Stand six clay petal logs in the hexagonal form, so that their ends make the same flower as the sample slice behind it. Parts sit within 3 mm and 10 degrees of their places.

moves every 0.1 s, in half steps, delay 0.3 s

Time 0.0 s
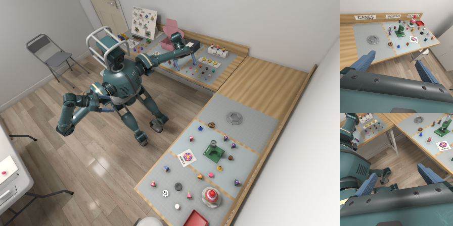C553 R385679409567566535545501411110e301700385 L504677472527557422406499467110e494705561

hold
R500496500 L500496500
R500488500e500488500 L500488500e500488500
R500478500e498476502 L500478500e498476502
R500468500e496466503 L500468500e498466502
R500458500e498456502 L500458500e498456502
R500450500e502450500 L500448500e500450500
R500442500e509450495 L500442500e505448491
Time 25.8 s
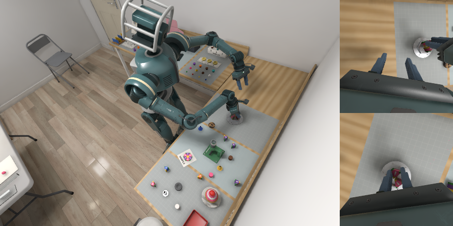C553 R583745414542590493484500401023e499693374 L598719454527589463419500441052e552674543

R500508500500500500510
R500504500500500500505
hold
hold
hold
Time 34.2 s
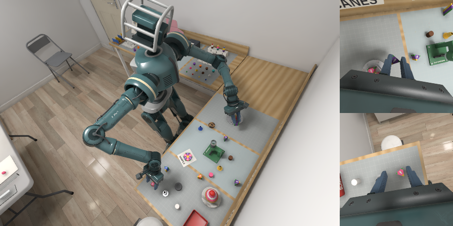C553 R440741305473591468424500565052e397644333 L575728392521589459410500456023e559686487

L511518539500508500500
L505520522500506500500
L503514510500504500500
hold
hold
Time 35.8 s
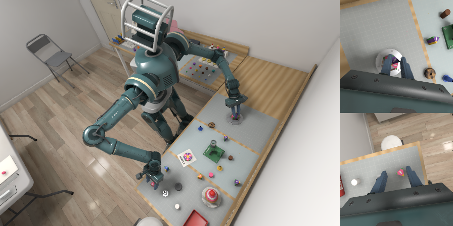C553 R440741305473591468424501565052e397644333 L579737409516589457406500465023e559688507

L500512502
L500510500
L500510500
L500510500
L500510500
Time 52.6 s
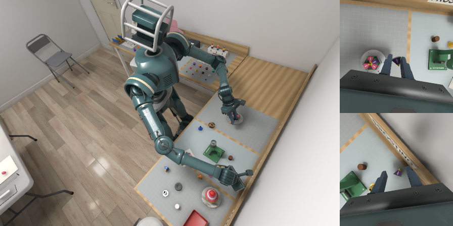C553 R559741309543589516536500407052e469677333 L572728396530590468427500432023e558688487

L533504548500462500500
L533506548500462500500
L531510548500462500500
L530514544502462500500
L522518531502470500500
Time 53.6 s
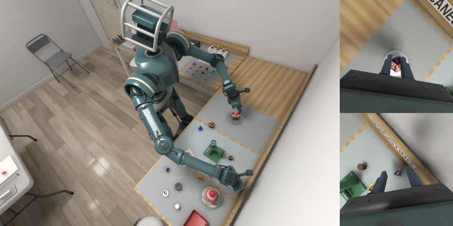C553 R559741308543589516536500407052e469677333 L587733418543590492483500401023e557691497

L498504500
L498508500
L498510500
L500510498
L500510498
L498510498
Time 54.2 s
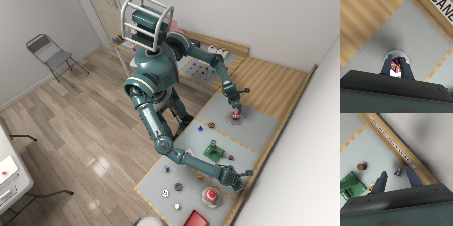C553 R559741308543589516536499407052e469677333 L587734419543590493484500401023e557692497

L498510500
L498510500
L498510500
L498510498
L498510498
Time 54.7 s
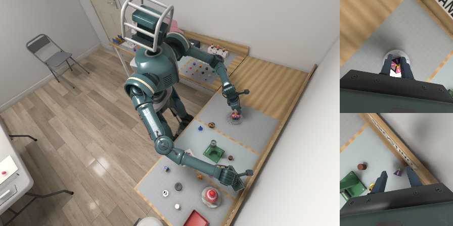C553 R559741309543589516536499407052e469677333 L587737418543590493484500401023e556693497

L498512500
L500512500
L500510500
L500510500
L500510500
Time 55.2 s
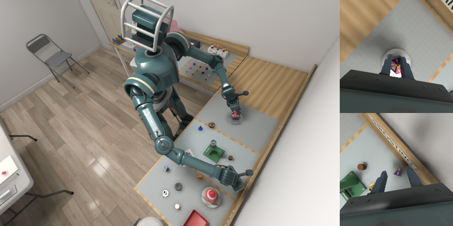C553 R559741308543589516536499407052e469677333 L586740418543590493484500401023e555694497

L500510500
L500510500
L500508500500502500510
L500504500500500500505
hold
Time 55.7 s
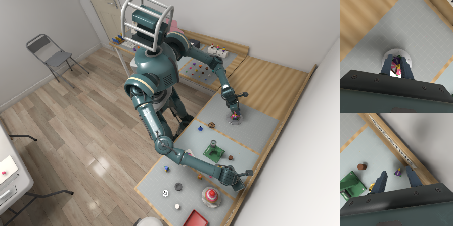C553 R559741309543589516536499407052e469677333 L586743418543590493484500401023e555695497

L500500500500500500500
hold
hold
R500510502500500500492
R498520502
R498526502502500500500
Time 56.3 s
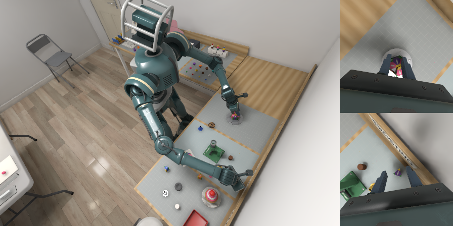C553 R559741308543589516536499407052e469677333 L586744418543590493483500401028e554695497

R500528502502500500490
R500524502
R500518502
R500510500
hold
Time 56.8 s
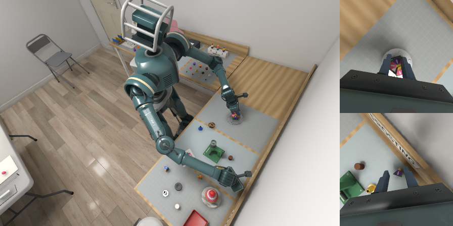C553 R558745309543589517536500407040e471679334 L586744418543590493483500401028e554695497

hold
R500500500500500500486
hold
hold
hold
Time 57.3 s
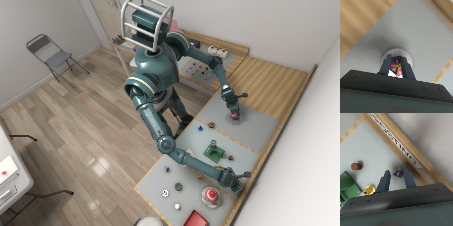C553 R559749309543589517536500407034e472680335 L586744418543590493483500401028e554695497

hold
R500500500500500500495
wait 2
R500482502 L498486500
R501462504500502500500 L499470504
R501440508500506500500 L496456517500504500500
R503428520500510498500 L492448533500506500524e517476536
R506424546500512498500 L485448554500506500500
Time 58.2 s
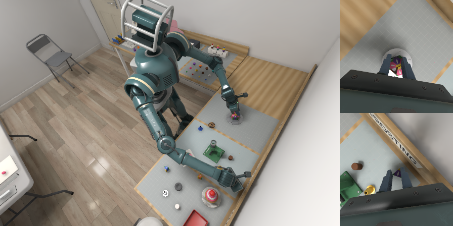C553 R559747309543589517536500407023e471680334 L586743418543590493483500401028e555695497

R509430569500512500500 L480454573500508500500
R514448591500512500500 L477462586500508500500
R516474603502512502500 L476472590500508500500
R519490608502512500500 L474478592500508500500
R519498610500512500500 L474478592500508500500
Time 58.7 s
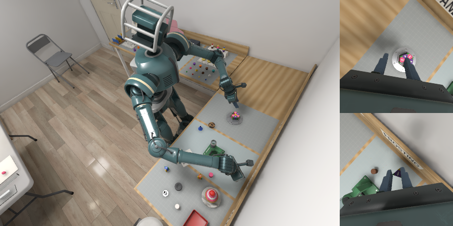C553 R560731316545588513528499404023e462673328 L583731427543590491479500402044e558689510

R519502610500512500500 L476480588500508500500
R519500608502512500500 L479482582500508500500
R519500608502512500500 L481484569502510500500
R517502611500512500500 L483486557502508500500
R517502609500512500500 L488490542500506500500
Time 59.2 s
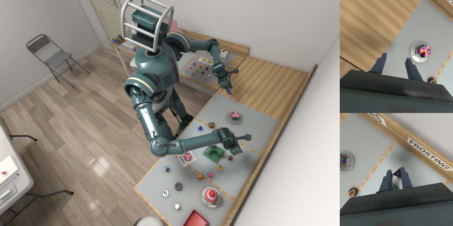C553 R565725348546589507516499401023e466673329 L576723454543589486471499404052e552682536

R519500608500512500500e558508539 L492494529500504500500
R519500608500512500500e563506546 L496498515
R519500608500512500500
R517502611500512500500
R516504607500512500500
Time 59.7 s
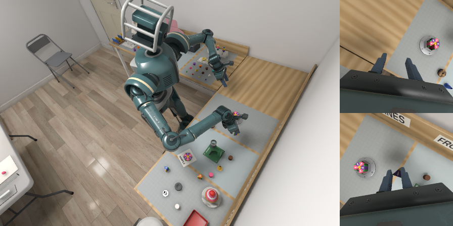C553 R569725378547588502505500400023e479676338 L572719468543589484464500407052e545673552

R516510605500512498500
R515516597500512498500
R513526581502512500500
R510532561502512500500
R507534535500508500500 L500500500
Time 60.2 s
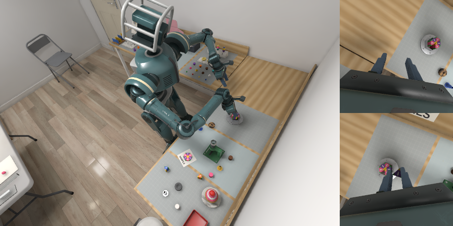C553 R574726407547588497494500400023e496679355 L572719469543589484464500407052e544672553

R502530518500506500500
R501518506
hold
hold
R500502500
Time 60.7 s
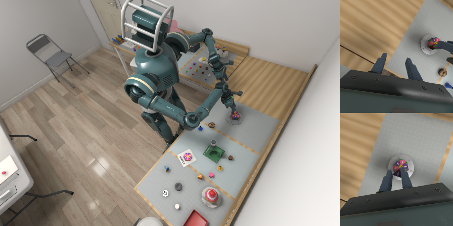C553 R576733421546589493485500401023e502684369 L572719469543589484464500407052e544672553

R500504500
R500508502
R500510502
R500510500
R500510498
R502510498
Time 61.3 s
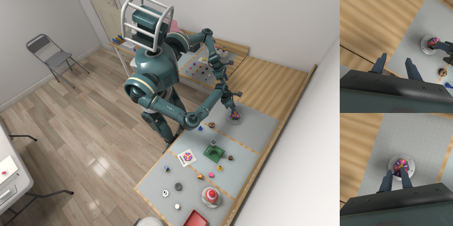C553 R576736422546589493484500401023e502685369 L572719469543589484464500407052e544672553

R504510497
R502510498
R502510498
R502510498
R502510500
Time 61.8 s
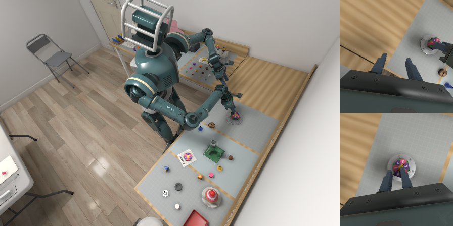C553 R576739422546589493484500401023e501686370 L572719469543589484464500407052e544672553

R502510500
R502510498
R500510498
R500512500
R500512500
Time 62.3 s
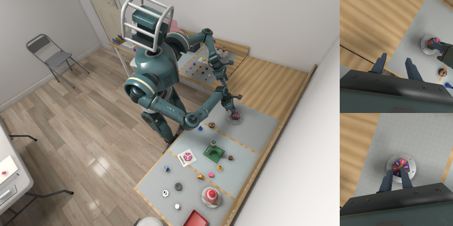C553 R577742421546589493484500401023e501687370 L572719469543589484464500407052e544672553

R500510500
R500508500500500498510
R500506500500500498505
hold
hold
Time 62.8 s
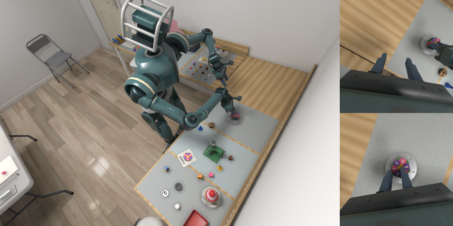C553 R577744421546589493484500401023e501688371 L572719469543589484464500407052e544672553

hold
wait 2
R500484498
R497466496
R494448485500500502500
R488440469500500502524
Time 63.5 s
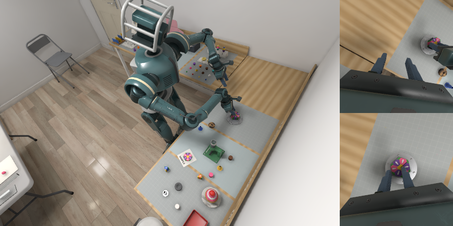C553 R577745421546588493484500401028e500688371 L572719469543589484464500407052e544672553

R479440446
R468448428
R464456414500500502500
R462466410
R464472412
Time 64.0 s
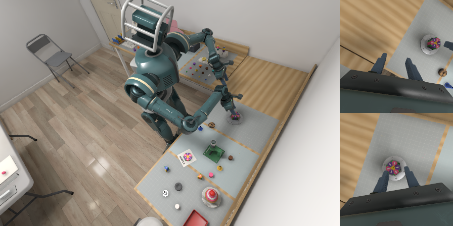C553 R573730412546588493484500401048e499683362 L572719469543589484464500407052e544672553

R467474418498500502500
R470478427
R476484439500500502500e460480461
R482488456
R488490469
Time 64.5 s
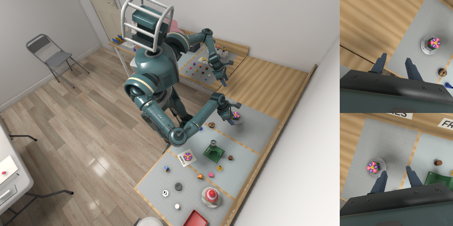C553 R564721388545589492484500401052e485678343 L572719469543589484464500407052e544672553

R494494485
hold
hold
hold
hold
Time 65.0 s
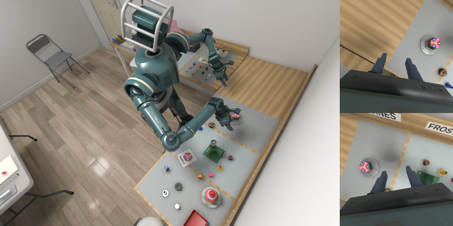C553 R560719379545589493484500401052e478675336 L572719469543589484464500407052e544672553

hold
hold
hold
hold
hold
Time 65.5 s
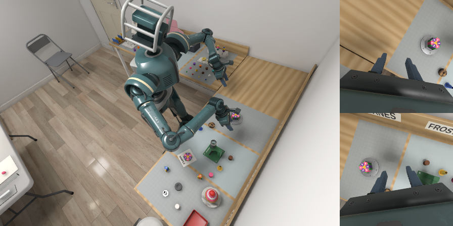C553 R560719379545589493484500401052e478675336 L572719469543589484464500407052e544672553

hold
hold
hold
hold
hold
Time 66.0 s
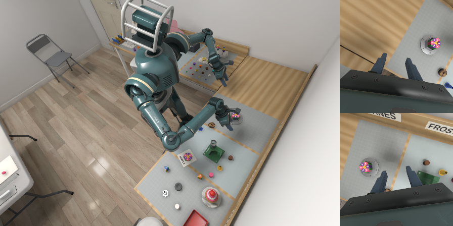C553 R560719380545589493484500401052e478675336 L572719469543589484464500407052e544672553

done
